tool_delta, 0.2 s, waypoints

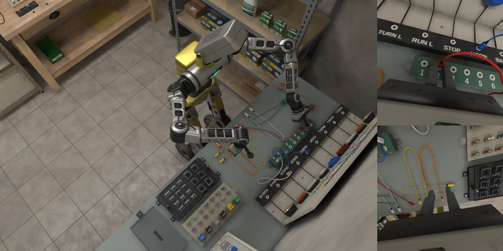R 189 1441 554, 0 100 0, -70 0 -71, 28. L 622 1564 758, 49 71 -50, -71 0 -70, 12. Base. Camera 2469, -4 89 44, 100 5 0

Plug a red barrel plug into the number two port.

R501500500500500500500 L487500512500498500488 B500500500
